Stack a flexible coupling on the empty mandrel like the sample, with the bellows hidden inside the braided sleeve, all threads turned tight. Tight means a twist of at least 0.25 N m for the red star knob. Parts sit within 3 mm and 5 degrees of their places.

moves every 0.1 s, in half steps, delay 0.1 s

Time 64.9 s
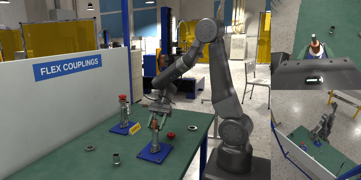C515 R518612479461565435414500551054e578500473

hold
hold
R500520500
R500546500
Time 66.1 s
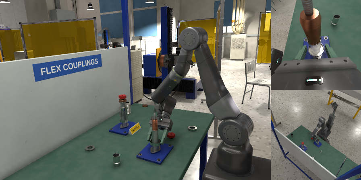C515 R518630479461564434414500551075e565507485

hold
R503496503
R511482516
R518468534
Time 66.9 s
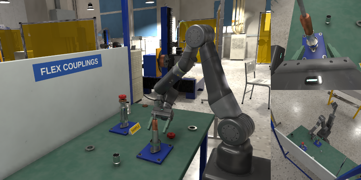C515 R521621495457565437418500557079e572505486

R463492616500530500500
R461494618502532501500
R461494618502532501500
R461492618500532500500
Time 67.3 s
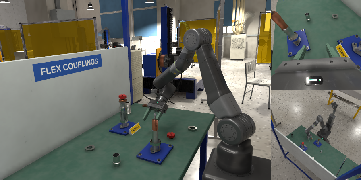C515 R512619521444565449432500574070e572509495

R461492618500534500500
R461494618502534501500
R460494620501532503500
R460494620501532503500
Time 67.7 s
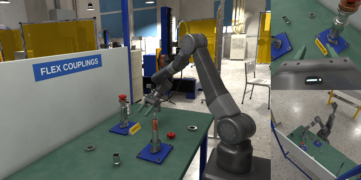C515 R504618548433565464452500588070e571514505

R463494618502534501500
R461492618502534501500
R461492618500534500500
R462494620500532500500
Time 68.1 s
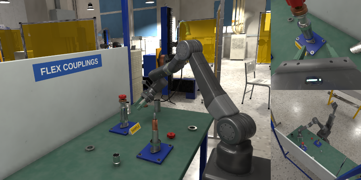C515 R496617572427564479472500596070e568522514

R462492620502532501500
R463492618502534501500
R463492616502534501500
R465494613502532501500
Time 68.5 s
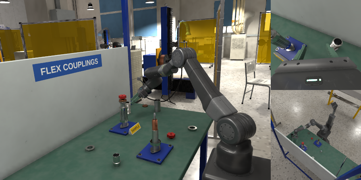C515 R487615602424565499500501600070e564532523

R470494595502526501500
R476494572502520501500
R484494541502514501500
R492496516
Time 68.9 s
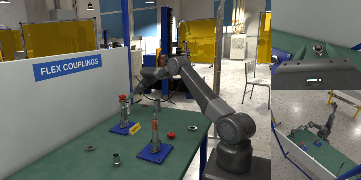C515 R481614620425565512516501599070e559544531

hold
R500498500502502501500
R499498497
hold
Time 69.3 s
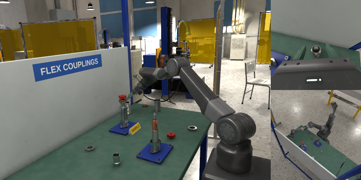C515 R480614623425565515519500598070e558545532

hold
hold
R501496496
hold
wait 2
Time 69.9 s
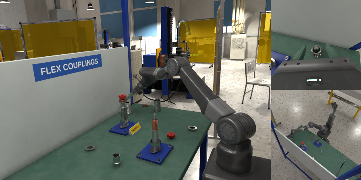C515 R480614623425564515519500598070e558545531

R490514499
R479534499
R479552499
R488562498
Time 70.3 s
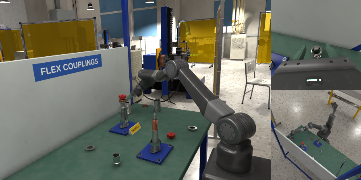C515 R477619623425564515519500598070e557548532

R497564497499500502500
R501556496
R503536499500500500500
R501518498
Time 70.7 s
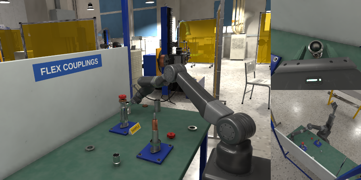C515 R477633623425564514519500598070e554554535

R499506497
hold
R501498496
hold
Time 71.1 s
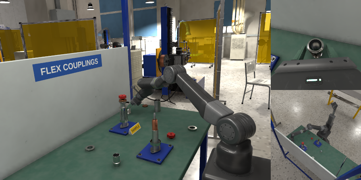C515 R476635623425564514519500598070e554556536

R501496498500500500469
hold
hold
hold
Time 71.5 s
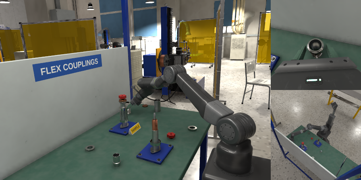C515 R476635623425564514519500598070e554556536

hold
hold
R501494496
R502474494
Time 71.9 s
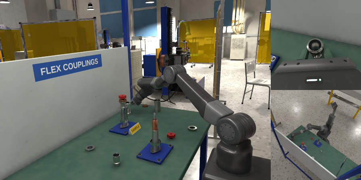C515 R476635623425564514519500598045e554556536

R504448487500498500500
R511430461502490501500
R516430434502484501500
R522436408500478500500
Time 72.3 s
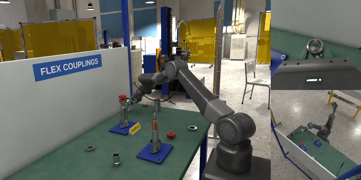C515 R478624617424564511514500599045e556549533

R528446389500474500500
R530450384500472500500
R531450382500470500500
R529450381498470499500
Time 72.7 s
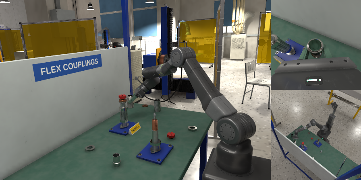C515 R484612594423564497495499600045e562531522

R530450384498472499500
R530450384500472500500
R531450382500470500500
R531450382500470500500
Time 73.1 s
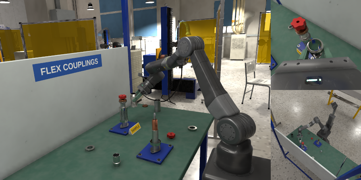C515 R491602569426564481474500597045e568517508

R532450384500472500500
R533452382500472500500
R533452382498470499500
R533452382498470499500
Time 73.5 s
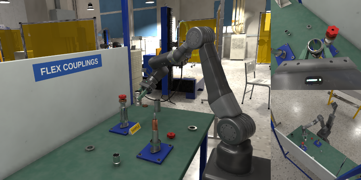C515 R497593546431564467457499590045e575507493

R532452384500472500500
R533454382500472500500
R535456381500470500500
R535458381500470500500
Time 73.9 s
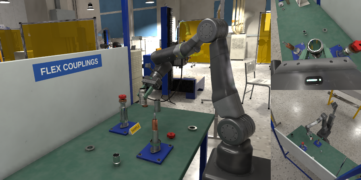C515 R504583521440565453439500579045e583500478

R535462381498470499500
R535470381498470499500
R534478385499470502500
R530492403499476502500
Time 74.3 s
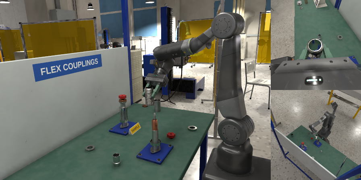C515 R513575492453565440421500561045e593496463

R522504427498482499500
R512508458498488499500
R506508483500494500500
R504504495
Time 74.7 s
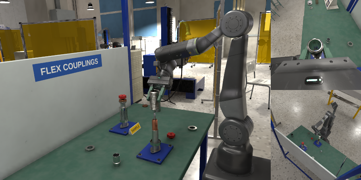C515 R517576478460564434414500551045e598495457

hold
hold
R500498500
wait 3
R499500502
hold
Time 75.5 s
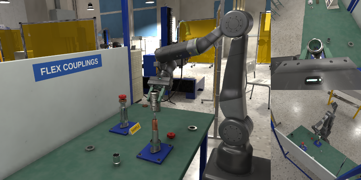C515 R517576478461564434414500551045e598495457

hold
R503498499
hold
R501510498
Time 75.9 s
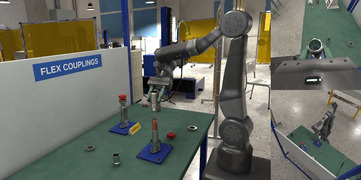C515 R517577478461564434414500551045e598495457

R500534500
R500560500
R500582500
R500586500
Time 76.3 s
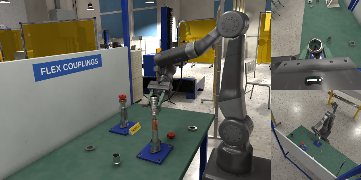C515 R517584478461564434414500551045e595495460

R500576500
R502556501501500498500
R503534499
R503516499
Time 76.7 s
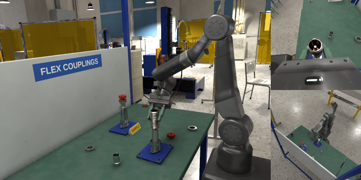C515 R517601478461564434414500551045e585497467

R503504499
hold
hold
R500520500
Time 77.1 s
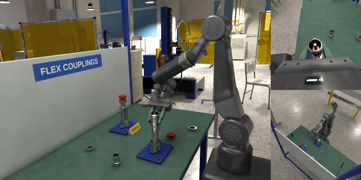C515 R517604478461565434414500551045e584498468

R500544500
R500562500
R502566501
R503552499
